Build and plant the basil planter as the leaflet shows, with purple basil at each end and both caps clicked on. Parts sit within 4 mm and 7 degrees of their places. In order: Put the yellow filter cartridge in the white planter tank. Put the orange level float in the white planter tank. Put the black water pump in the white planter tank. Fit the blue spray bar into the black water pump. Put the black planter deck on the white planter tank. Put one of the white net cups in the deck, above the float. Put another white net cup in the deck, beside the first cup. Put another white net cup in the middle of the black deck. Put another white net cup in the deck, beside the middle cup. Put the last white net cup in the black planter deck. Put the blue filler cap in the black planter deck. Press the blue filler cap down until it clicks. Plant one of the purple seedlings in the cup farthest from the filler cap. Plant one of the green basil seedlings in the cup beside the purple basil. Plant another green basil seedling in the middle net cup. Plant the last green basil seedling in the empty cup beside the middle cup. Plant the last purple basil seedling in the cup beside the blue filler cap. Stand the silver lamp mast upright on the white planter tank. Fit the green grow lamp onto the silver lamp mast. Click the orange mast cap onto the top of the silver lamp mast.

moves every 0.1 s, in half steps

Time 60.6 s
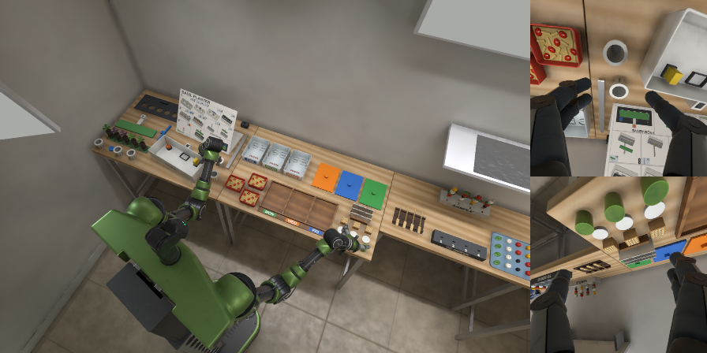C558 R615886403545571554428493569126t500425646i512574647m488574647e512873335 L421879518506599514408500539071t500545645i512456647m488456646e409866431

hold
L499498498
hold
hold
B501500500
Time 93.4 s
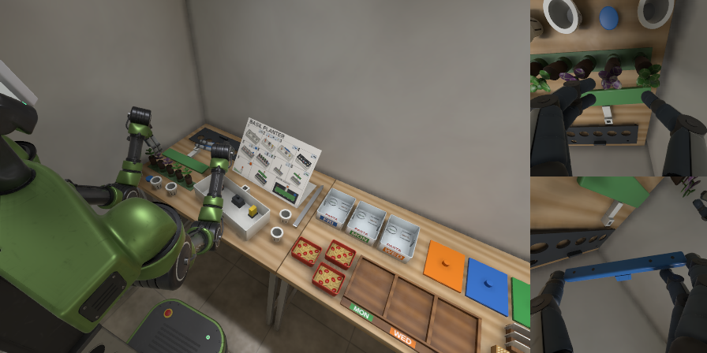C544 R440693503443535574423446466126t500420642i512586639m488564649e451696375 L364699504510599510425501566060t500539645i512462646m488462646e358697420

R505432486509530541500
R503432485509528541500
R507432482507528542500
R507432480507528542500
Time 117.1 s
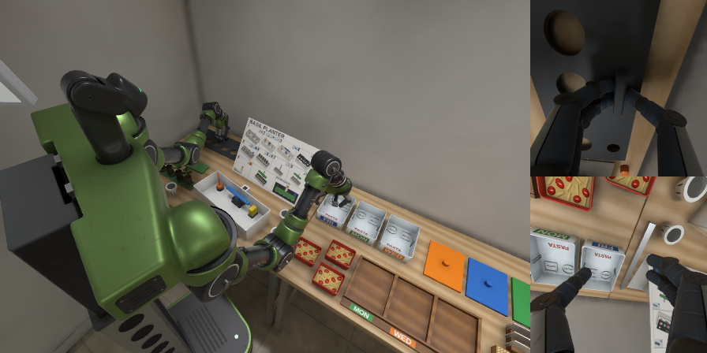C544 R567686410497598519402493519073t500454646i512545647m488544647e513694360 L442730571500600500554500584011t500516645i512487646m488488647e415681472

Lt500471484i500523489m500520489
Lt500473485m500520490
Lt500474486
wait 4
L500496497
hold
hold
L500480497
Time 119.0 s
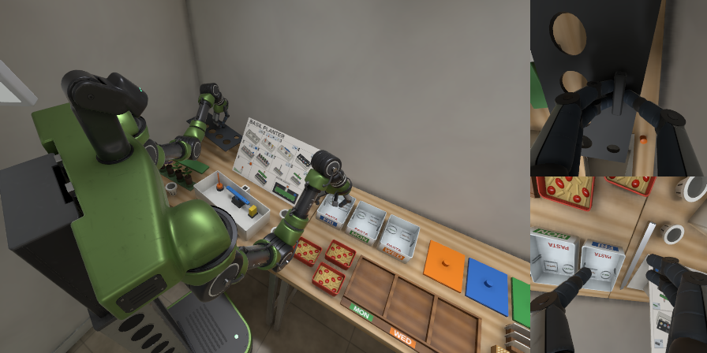C544 R567686410497598519402493519073t500454646i512545647m488544647e513694359 L441701567490600500571507570008t500513643i512488647m488488646e416675475

L483388418499540518500
L477408404498532514500
L475428398
L477452407498510504500
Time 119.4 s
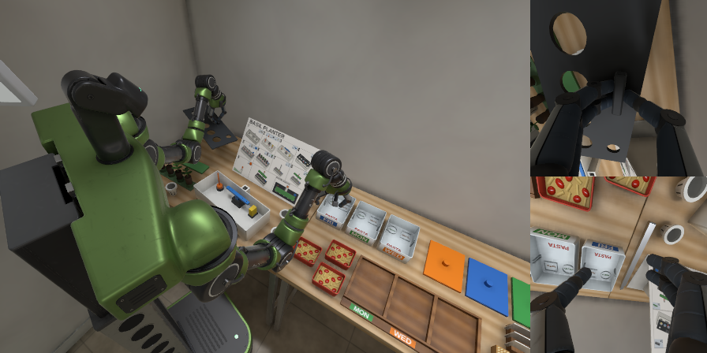C544 R567686410497598519402493519073t500454646i512545647m488544647e513694359 L437687553483599502581512557008t500513643i512488647m488488646e417679473

L481470422
L488486448
hold
L497496487t500477488i500524488m500522488
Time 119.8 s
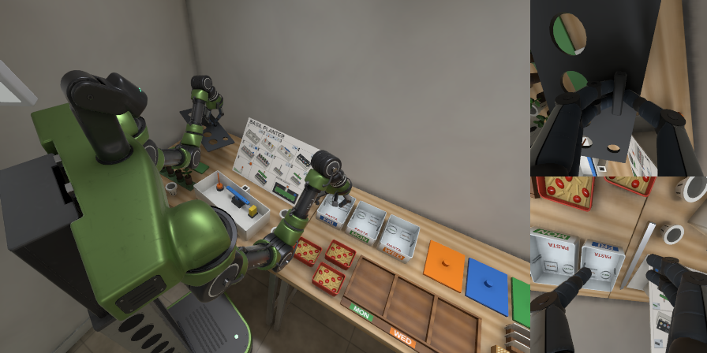C544 R567686410497598519402493519073t500454646i512545647m488544647e513694360 L435685545483599502582513556008t500513643i512488647m488488646e416683469

hold
L499496496500500503500
L499496496
hold
hold
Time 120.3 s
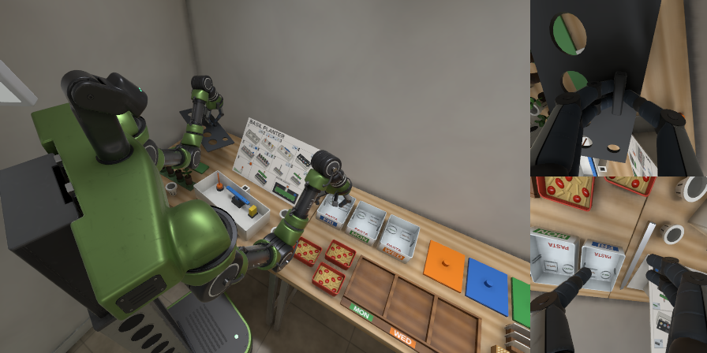C544 R567686410497598519402493519073t500454646i512545647m488544647e513694360 L435685545482598502582514556008t500513644i512488647m488488646e416683469

hold
B498495500
B494487500
B489478500
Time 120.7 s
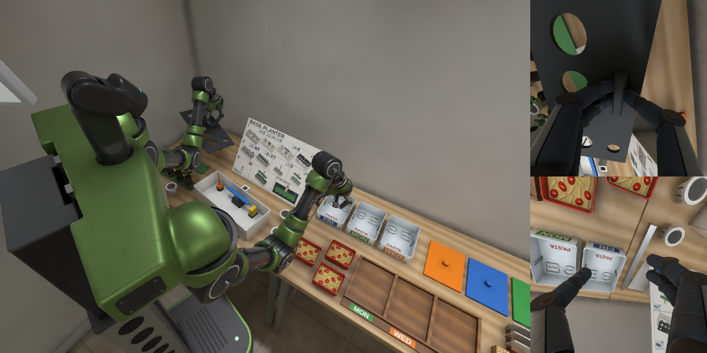C544 R568686407497598518402493519073t500454646i512545647m488544647e513694357 L436686543482598501582514556008t500513644i512488647m488488646e417683467

B484470499
B480461499
B477454499
B475448500
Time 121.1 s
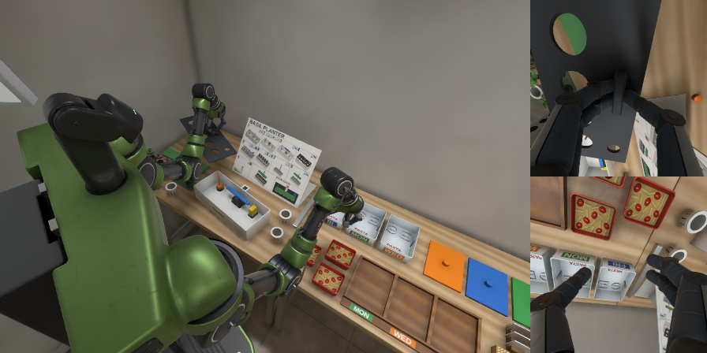C544 R573686387497598519402493519073t500454646i512545647m488544647e517694339 L441685522482598502582514556008t500513644i512488647m488488646e421683449

B473444499
B471441499
B469439499
Lt500477489m500523487 B469438499
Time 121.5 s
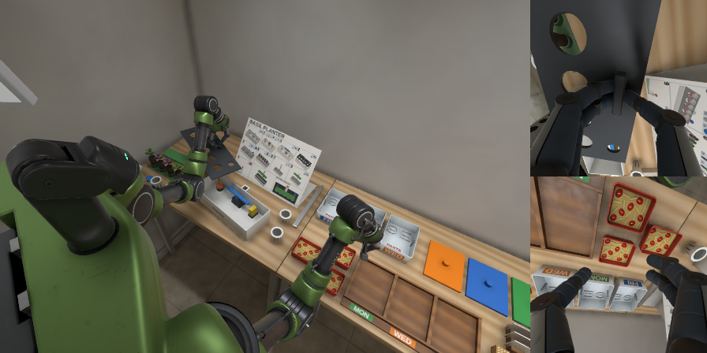C544 R580686359497598519402493520073t500454646i512545647m488544647e524694312 L448686494482598502582514556008t500513644i512488647m488488646e428683422

B470439499
B471441499
B472445499
B475450499
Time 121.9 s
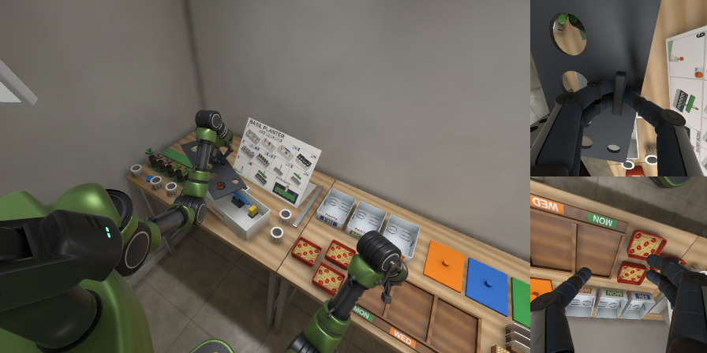C544 R586686331497598519402493520073t500454646i512545647m488544647e530694284 L455685467482598502582514555008t500513644i512488647m488488646e434683395

B478456499
B481462500
B485470500
B490479500
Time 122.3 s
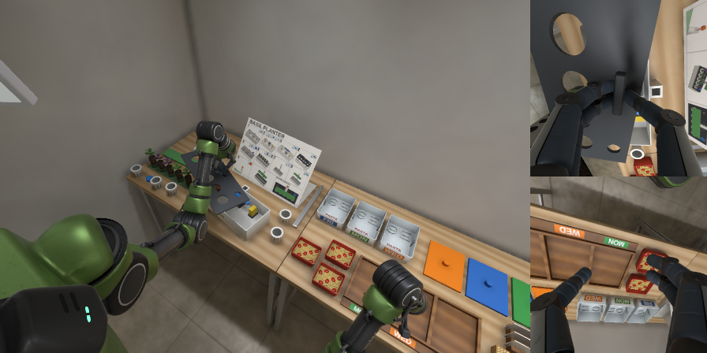C544 R590686314497598519402493520073t500454646i512545647m488544647e534694266 L459685450482598502582514555008t500513644i512488647m488488646e439683376

B494488499
hold
hold
hold
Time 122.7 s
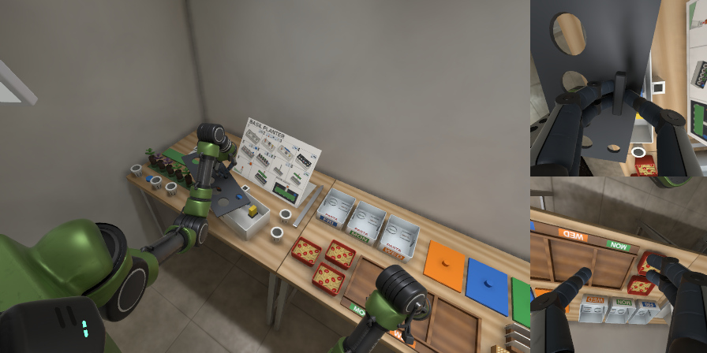C544 R590686312497598519402493520073t500454646i512545647m488544647e535694262 L460686449482598502582514555008t500513644i512488647m488488646e440683373

hold
hold
Lt500478490i500524487
hold
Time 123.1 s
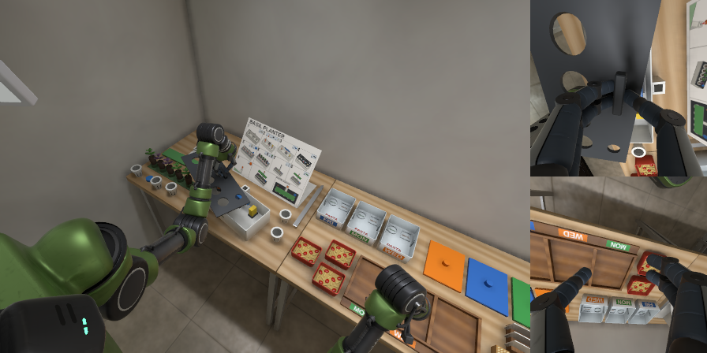C544 R590686312497598519402493520073t500454646i512545647m488544647e535694262 L460685448482598502582514555008t500513644i512488646m488488646e440683373

hold
hold
hold
hold
hold
